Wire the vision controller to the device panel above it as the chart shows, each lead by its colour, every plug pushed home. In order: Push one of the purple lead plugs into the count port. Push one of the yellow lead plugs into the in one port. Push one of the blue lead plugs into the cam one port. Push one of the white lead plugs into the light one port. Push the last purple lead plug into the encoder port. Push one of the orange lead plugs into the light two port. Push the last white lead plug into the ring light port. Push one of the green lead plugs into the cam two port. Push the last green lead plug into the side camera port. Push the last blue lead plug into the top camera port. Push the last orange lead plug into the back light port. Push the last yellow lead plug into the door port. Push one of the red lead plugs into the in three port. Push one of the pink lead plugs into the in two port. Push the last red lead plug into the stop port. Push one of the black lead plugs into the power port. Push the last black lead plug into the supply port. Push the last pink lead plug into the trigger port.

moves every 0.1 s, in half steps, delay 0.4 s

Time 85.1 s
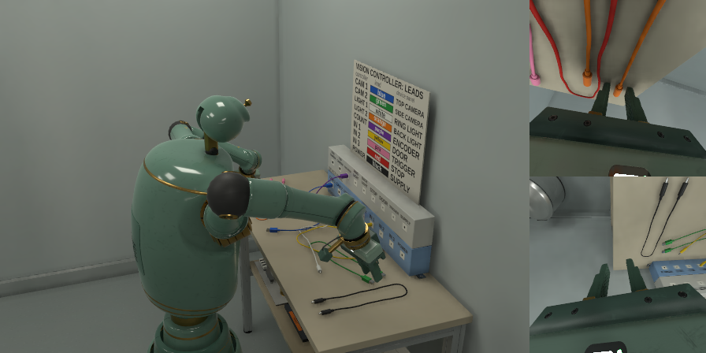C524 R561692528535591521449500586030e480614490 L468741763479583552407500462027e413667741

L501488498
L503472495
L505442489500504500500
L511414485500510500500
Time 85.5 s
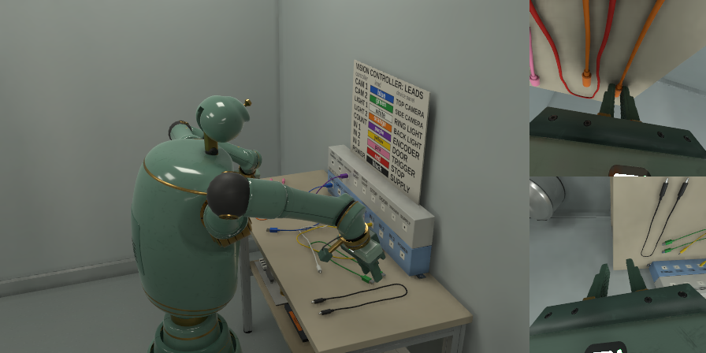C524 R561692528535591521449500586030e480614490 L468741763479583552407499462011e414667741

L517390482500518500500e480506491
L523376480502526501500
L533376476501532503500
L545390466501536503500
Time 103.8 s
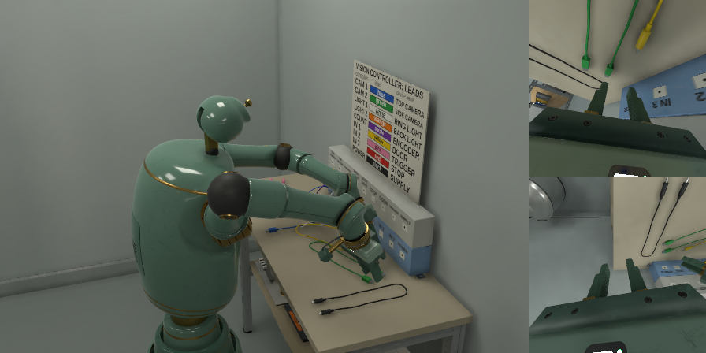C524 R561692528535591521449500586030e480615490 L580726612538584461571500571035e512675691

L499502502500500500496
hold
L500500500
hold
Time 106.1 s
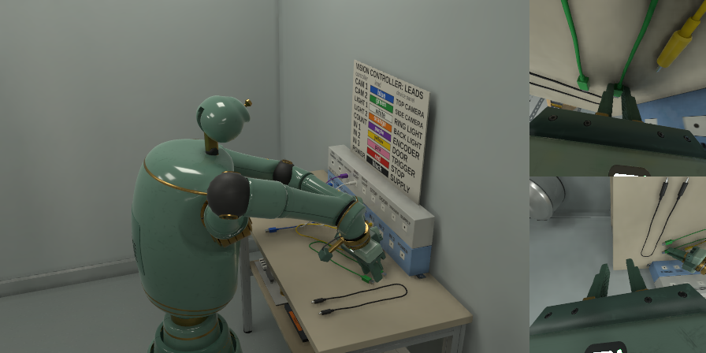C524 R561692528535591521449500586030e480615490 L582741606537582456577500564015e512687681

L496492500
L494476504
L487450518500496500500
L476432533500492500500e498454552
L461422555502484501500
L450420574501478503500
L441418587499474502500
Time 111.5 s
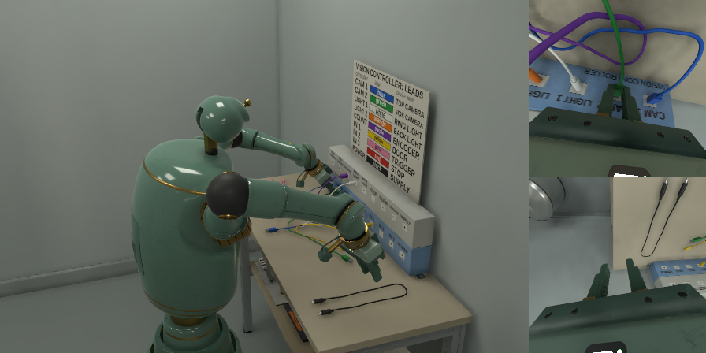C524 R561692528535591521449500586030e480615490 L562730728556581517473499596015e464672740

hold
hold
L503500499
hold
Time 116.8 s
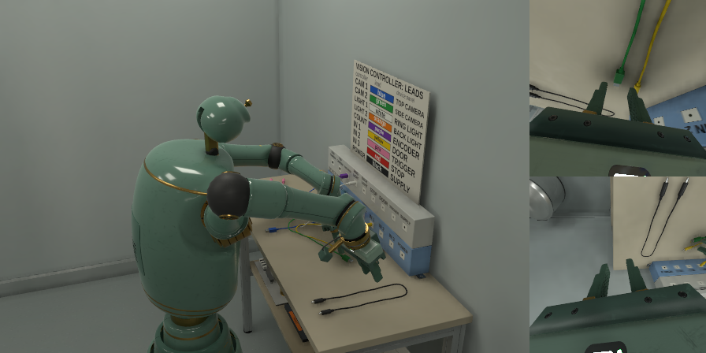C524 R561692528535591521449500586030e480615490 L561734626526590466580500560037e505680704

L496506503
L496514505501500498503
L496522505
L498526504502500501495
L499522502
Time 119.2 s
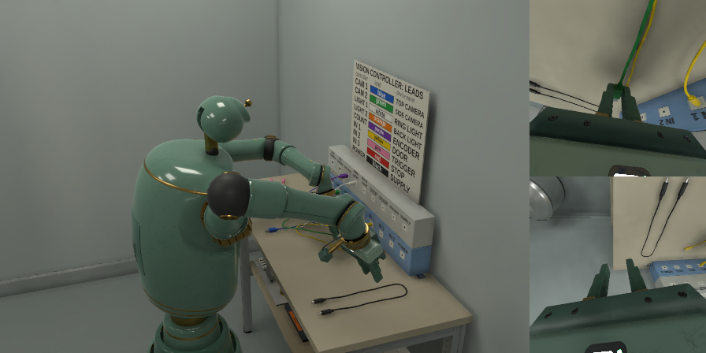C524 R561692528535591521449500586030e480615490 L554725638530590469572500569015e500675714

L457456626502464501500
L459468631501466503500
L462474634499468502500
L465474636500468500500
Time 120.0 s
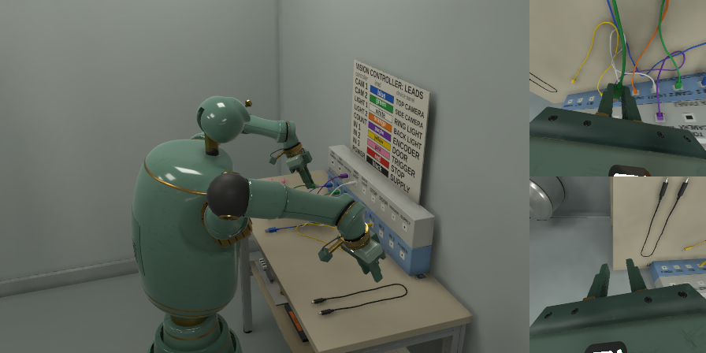C524 R561692528535591521449500586030e480615490 L535702690541590488528500596015e460659742

L554514625500458500500
L560516616502458501500e540496494
L561518592503468499500
L555518566504478497500
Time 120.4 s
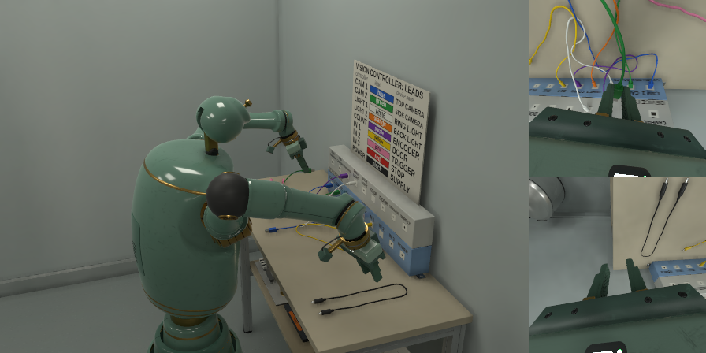C524 R561692528535591521449500586030e480615490 L535701718542591500500500600015e445660744

L542516537
L527510517501496498500
L514502504
hold
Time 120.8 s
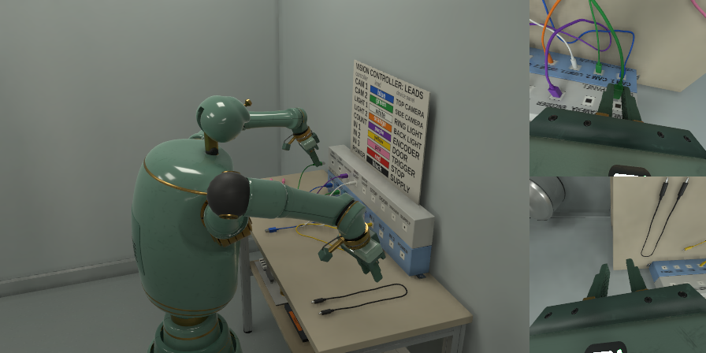C524 R561692528535591521449500586030e480614490 L548705740540591511474500597015e453660743

hold
hold
hold
hold
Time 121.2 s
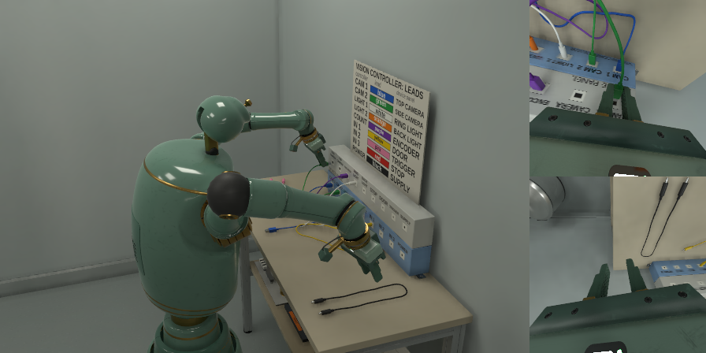C524 R561692528535591521449500586030e480615490 L553707744541590512471500596015e458661742

hold
hold
L500500500
L499498502502500501500
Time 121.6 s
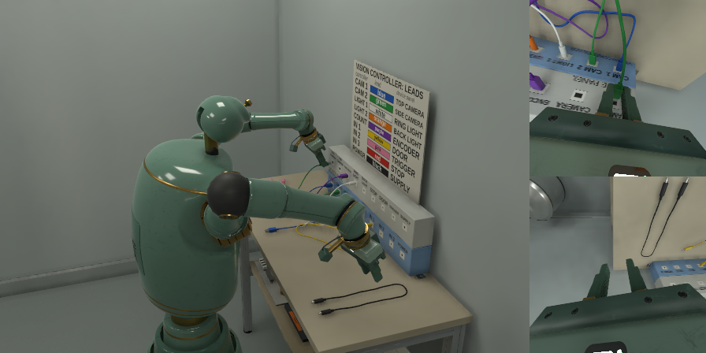C524 R561692528535591521449500586030e480615490 L553707744541590513471500596015e458661742

L501496503504502502500
L504494502
L505496503
L508498502
L510500502
L510500502
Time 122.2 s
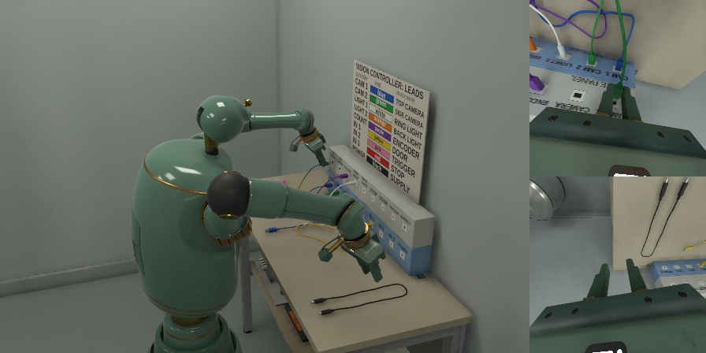C524 R561692528535591521449500586030e480615490 L553706744540591513471498596015e459661742

L510498502
L509498504
L511500505500500500500
L513500506
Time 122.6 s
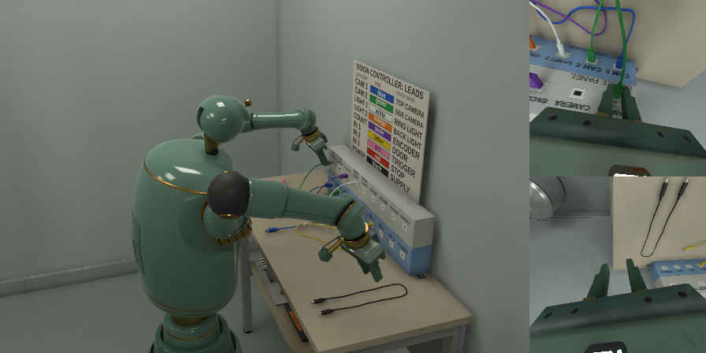C524 R561692528535591521449500586030e480615490 L555706745540591514472498596015e461661741

L514500504
L515500505
L517500506
L517500506
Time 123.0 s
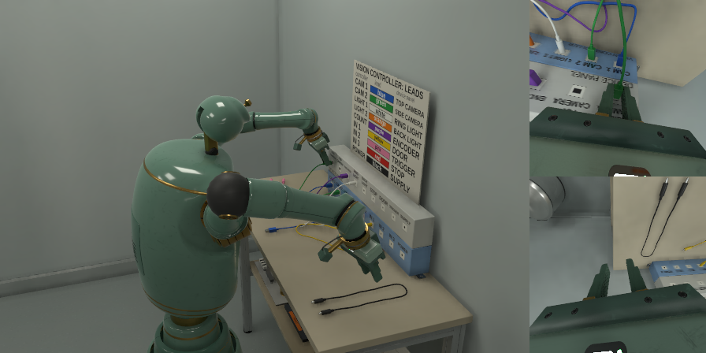C524 R561692528535591521449500586030e480615490 L557706745540591513472498596015e463661741

L502500501501500498500
hold
hold
hold
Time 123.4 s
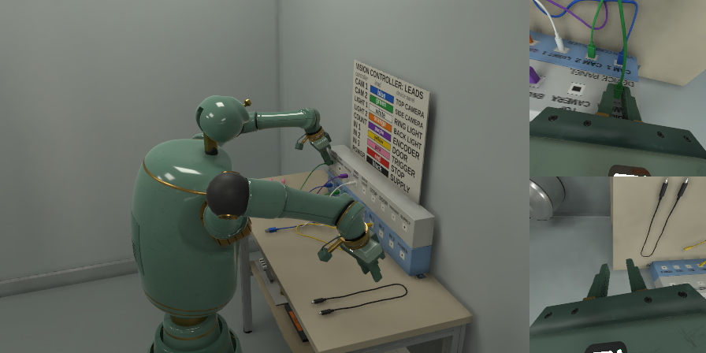C524 R561692528535591521449500586030e480615490 L558706746539591513472498596015e465661740

hold
hold
L500500500500500500500
hold
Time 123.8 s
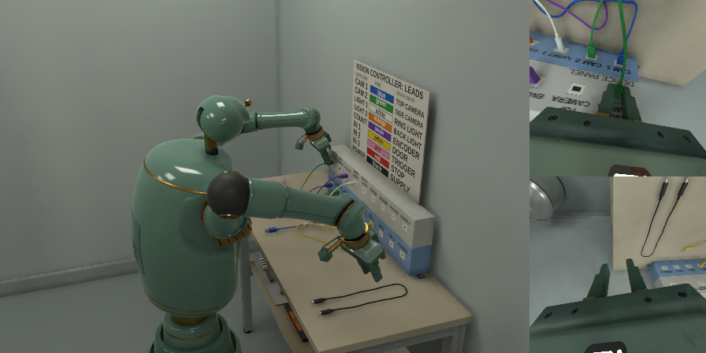C524 R561692528535591521449500586030e480615490 L558706746539591513472498596015e465661740

hold
hold
L500500500500500500514
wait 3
L498496499
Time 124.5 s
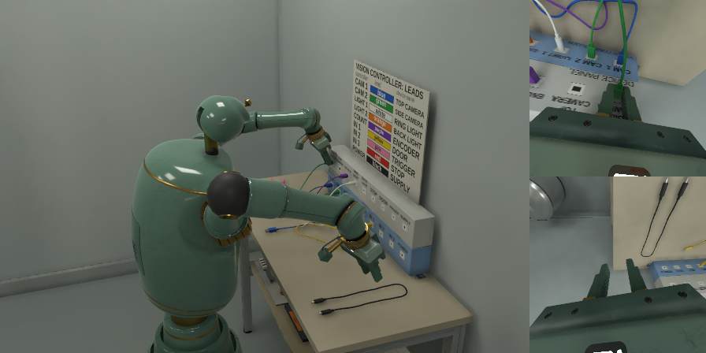C524 R561692528535591521449500586030e480615490 L558706746538591513472498596015e465661740

L492486498502500496500
L483476494502502496500
L463470480500512500500
L441472466499526502500
L419488451499546502500
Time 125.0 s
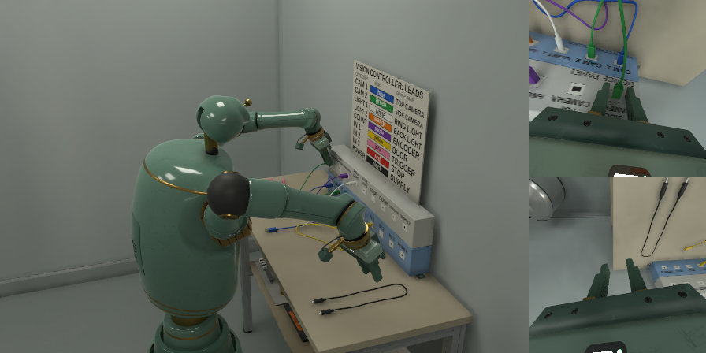C524 R561692528535591521449500586030e480615490 L558706746538591513472498596029e465661740

L403506437499560502500
L396518429498568504500
L399524428499570506500
L412524433500572504500
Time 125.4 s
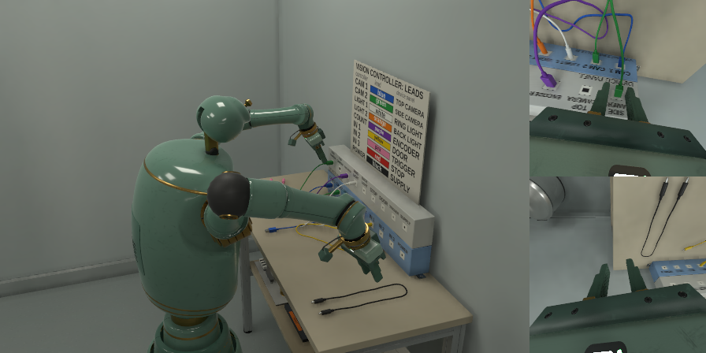C524 R561692528535591521449500586030e480615490 L551700742541591510481498598029e456659743

L430524437500572504504
L456524444500572504500
L475524451500574504500
L486524454501572503497
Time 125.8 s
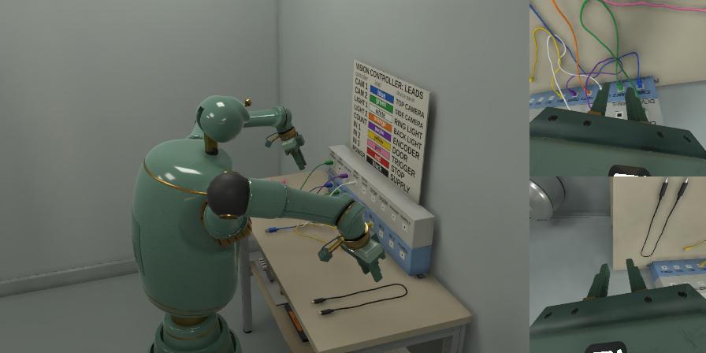C524 R561692528535591521449500586030e480615490 L532703729540591493522498597029e437662745

L488524455503570504500e537500502
L490522456503572504500
L492522456504572502500
L490524456502570501500
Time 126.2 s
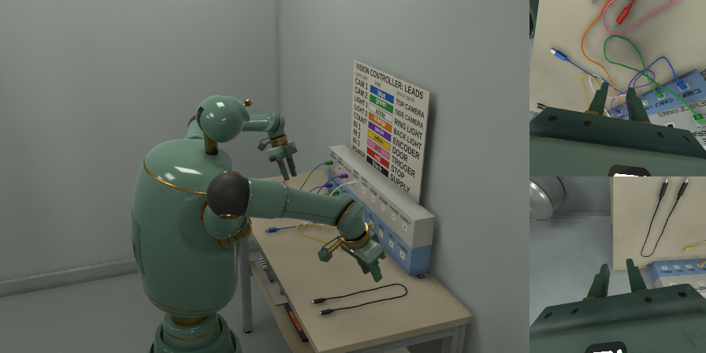C524 R561692528535591521449500586030e480615490 L519709715526593473574498567033e433663745

L488522455502570501500
L490522456504570500500
L487524456504570500505
L482522454503570499500
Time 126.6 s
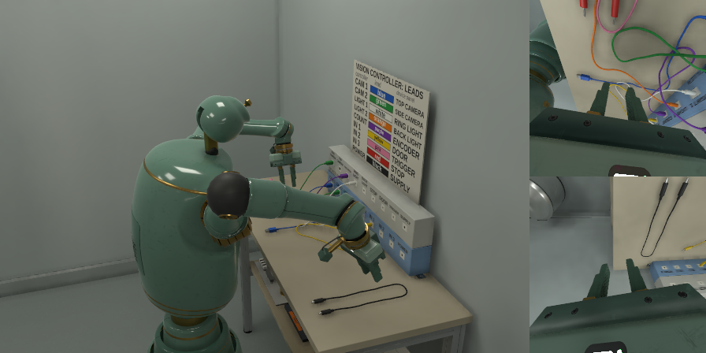C524 R561692528535591521449500586030e480614490 L516714705507594466598499518030e443664745

L476522451503568499496
L468522450503568499500
L462522449504570497500e539508487
L460524448504570497500
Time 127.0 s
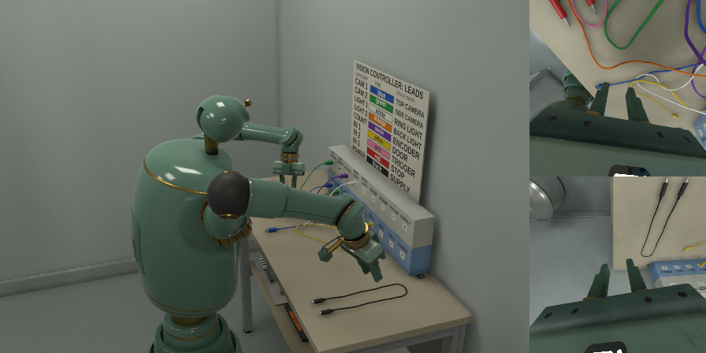C524 R561692528535591521449500586030e480614490 L514719696489595469594499465035e454667743

L461526451501564498500
L468536461501552498500
L478542472501538498504
L487538485500520500500
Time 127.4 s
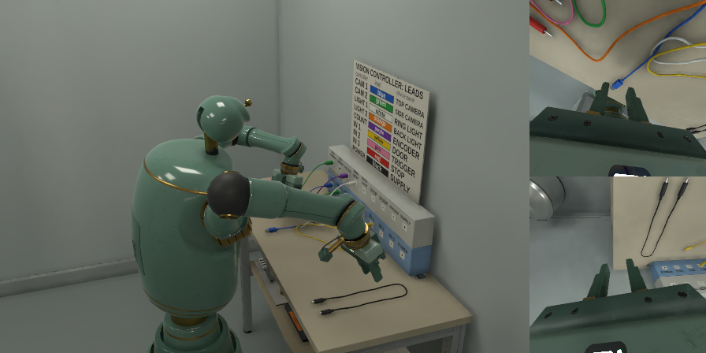C524 R561692528535591521449500586030e480615490 L507724685477595481563500422031e464669740

L495528496
L498514499500500500497
hold
L500500500
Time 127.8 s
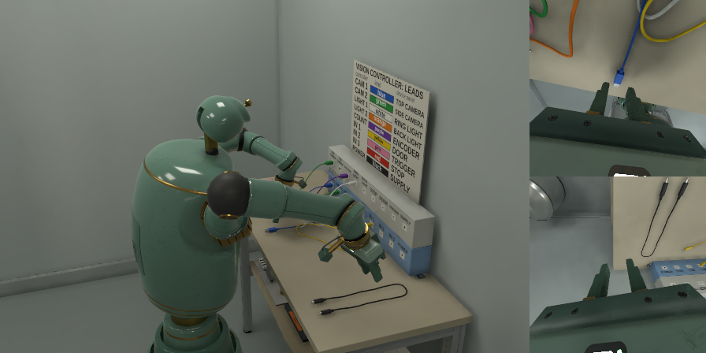C524 R561692528535591521449500586030e480615490 L501732676472596493526500404034e471675737

L500500500
hold
hold
L501506503499500497503
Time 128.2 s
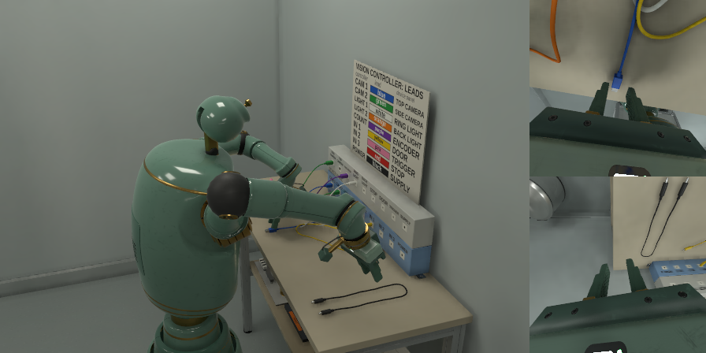C524 R561692528535591521449500586030e480615490 L500736675472596493524500403032e471677736

L505514504
L505522504501498498495
L504526502
L502520501
L499512502
L499506502
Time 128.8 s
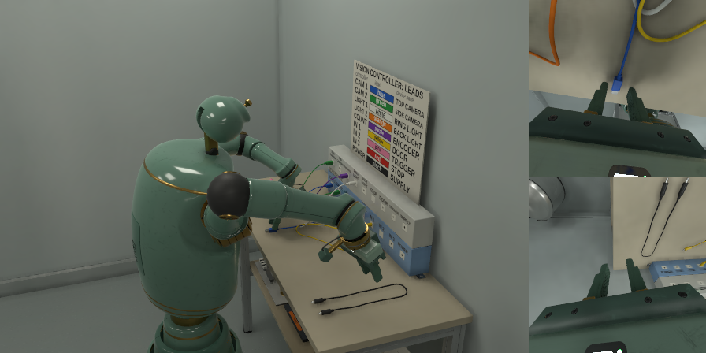C524 R561692528535591521449500586030e480615490 L500737676473596493524500403035e471678736

hold
hold
L498504499500500500470
hold
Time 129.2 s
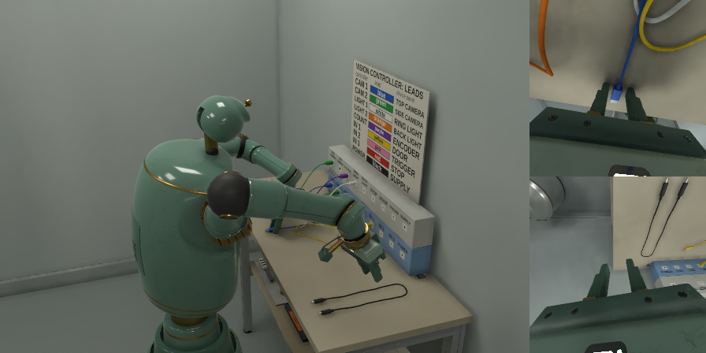C524 R561692528535591521449500586030e480615490 L501742676473596493524500403030e470681736

hold
hold
hold
hold
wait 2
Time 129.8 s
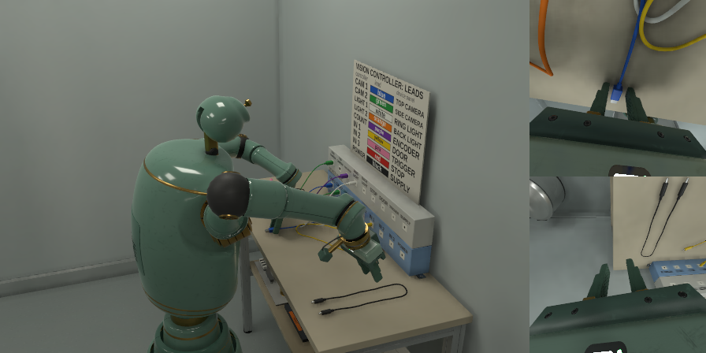C524 R561692528535591521449500586030e480615490 L501742676473596493524500403030e470681736

L502492501
L504478502
L508458502500492500500
L512444503500482500500
L514446504500464500500
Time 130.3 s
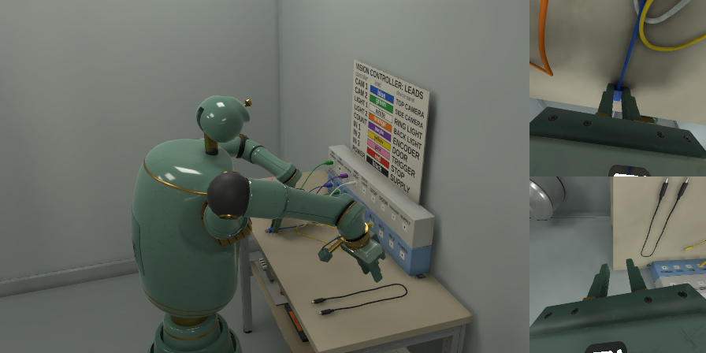C524 R561692528535591521449500586030e480615490 L501742676473596493524500403015e470681736

L514456504500450500500
L513462506500440500500
L516466508500434500500
L520470514498432499500
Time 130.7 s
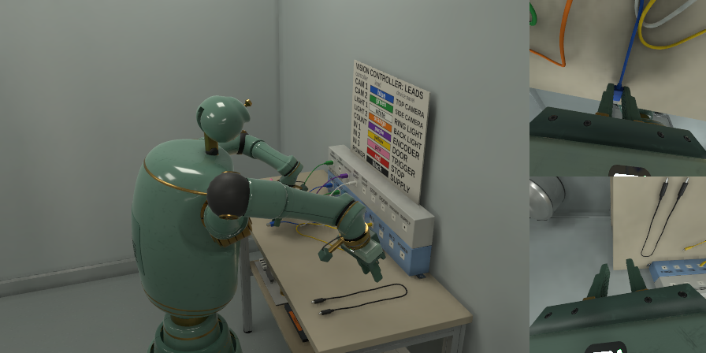C524 R561692528535591521449500586030e480615490 L503734677474596492531500405015e471676737

L525472523498434499500
L531476532500434500500
L539480540500434500500
L540482543500434500500
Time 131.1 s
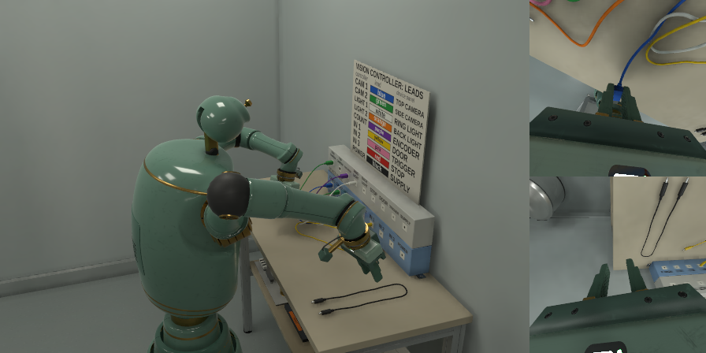C524 R561692528535591521449500586030e480615490 L506725678480596482569500427015e466670739

L539482545500432500500
L539482545500432500500
L540482543500434500500
L541482544500434500500
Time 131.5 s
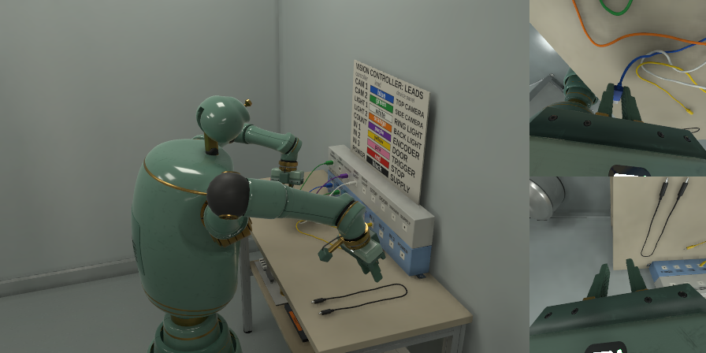C524 R561692528535591521449500586030e480615490 L513720685492596474595500470015e459667742

L541482545500434500500
L539482545501434498500
L540482543501434498500e500482500
L540482543500432500500
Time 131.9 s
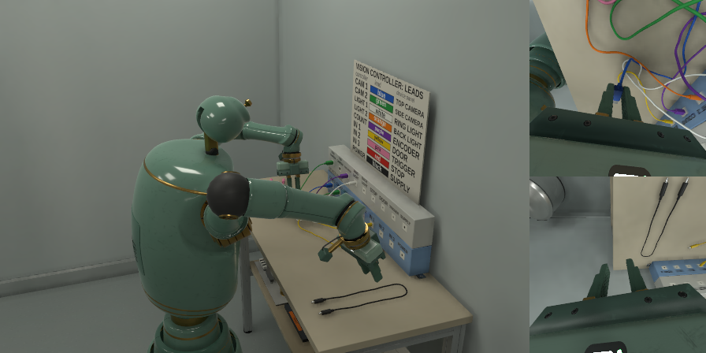C524 R561692528535591521449500586030e480615490 L522716694506596473598500522015e455665743

L540482543500432500500
L540482543502434501500
L540482543502434501500
L540482543500434500500
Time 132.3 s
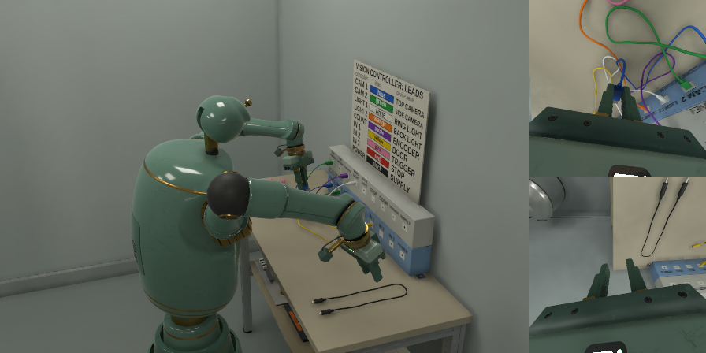C524 R561692528535591521449500586030e480615490 L531712704519596480575500567015e454662743

L540482543500434500500
L540484543500436500500
L543486540501440498500
L544496534501456498500
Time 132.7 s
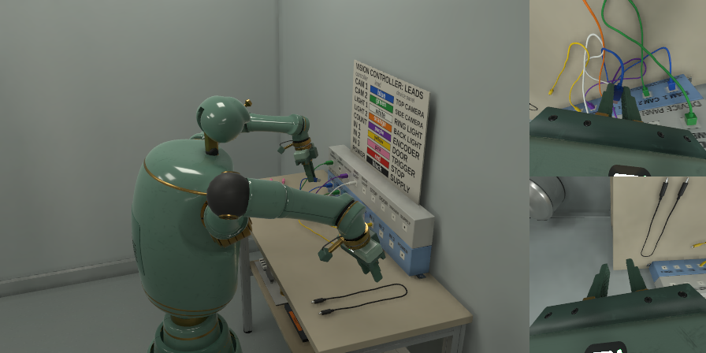C524 R561692528535591521449500586030e480615490 L539709713525596490538500592015e458659742

L545504526503472499500
L536508517500486500500
L524508509
L512504503
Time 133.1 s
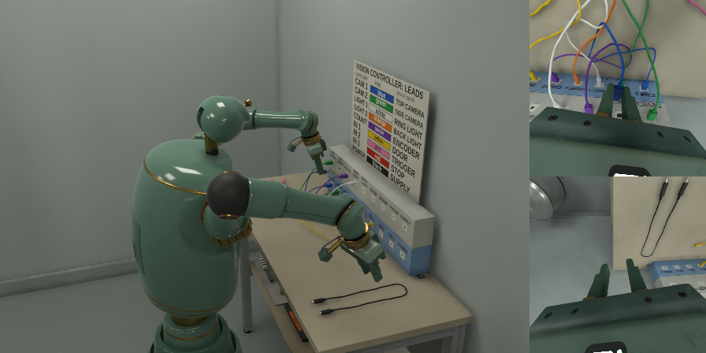C524 R561692528535591521449500586030e480615490 L550705723527596504484500599015e465656740

hold
hold
hold
hold
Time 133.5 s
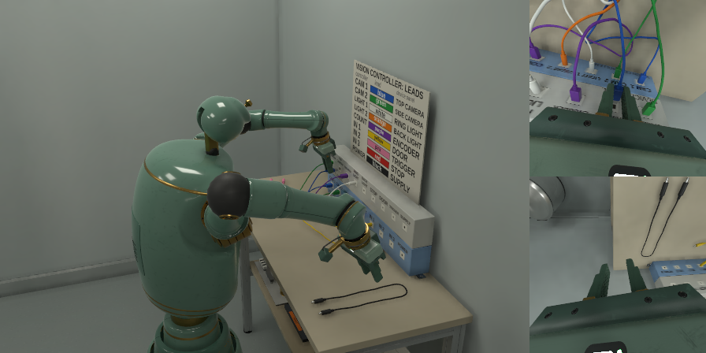C524 R561692528535591521449500586030e480615490 L557707727525596508471500596015e472657737

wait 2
L500498500503500499500
L500494500505502498500
L502494501
L505496503
L508498502
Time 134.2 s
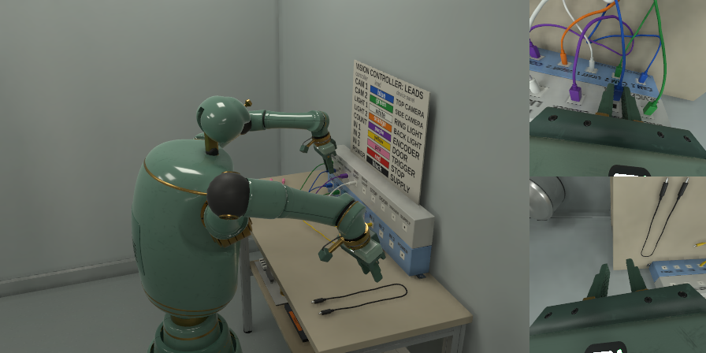C524 R561692528535591521449500586030e480615490 L558707727526596508471500596015e473657737

L508500502
L510500502501500498500
L509498504
L510500502
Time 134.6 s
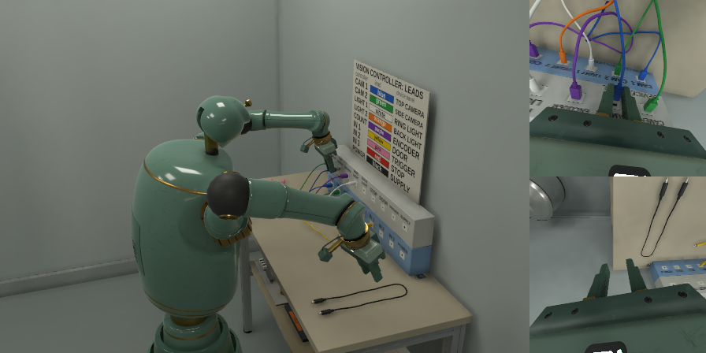C524 R561692528535591521449500586030e480615490 L559706728527596510472498596015e473656736

L512500503
L512500503
L514500504
L515500505
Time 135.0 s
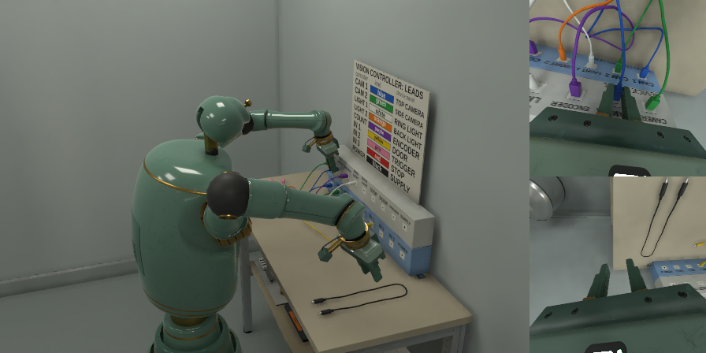C524 R561692528535591521449500586030e480615490 L561706728527596510472498596015e475657736

L517500506
L502500501500500500500
L500500500501500498500
hold
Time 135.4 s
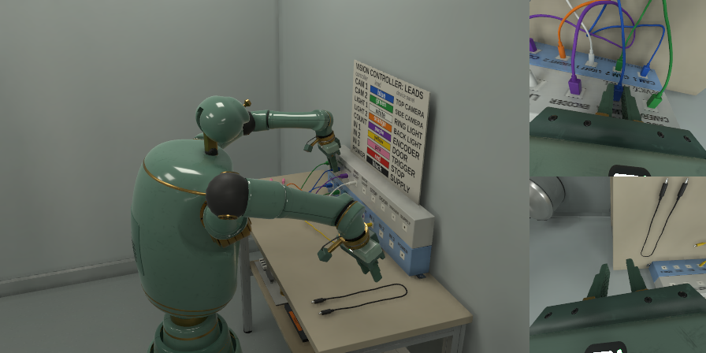C524 R561692528535591521449500586030e480615490 L562706729527596510472498596015e476657735

hold
L503500499
hold
hold
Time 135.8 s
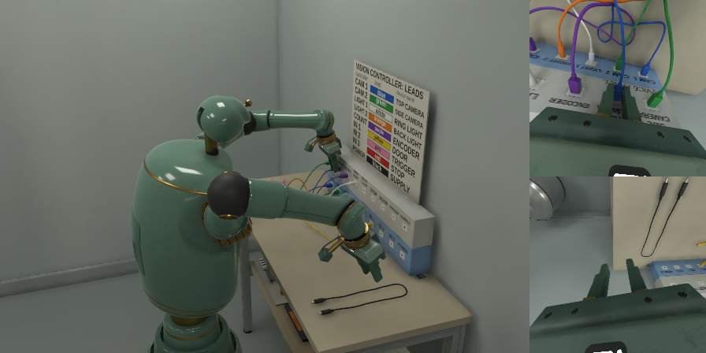C524 R561692528535591521449500586030e480615490 L563706729526596510472498596015e477657734

L500500500500500500500
hold
hold
hold
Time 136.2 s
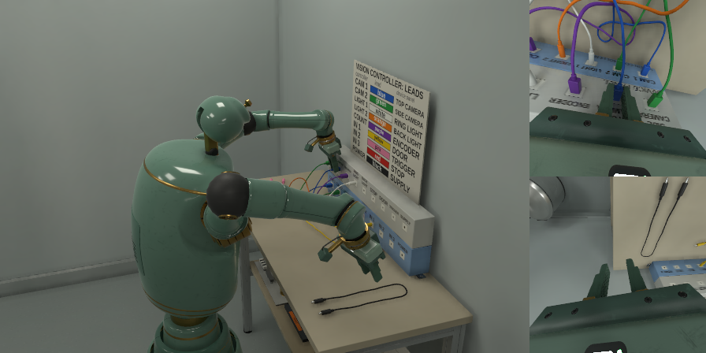C524 R561692528535591521449500586030e480615490 L563706729526596510472498596015e477657734

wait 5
L500500500500500500515
L500500500500500500514
hold
hold
L496494498
L493482497501500498500
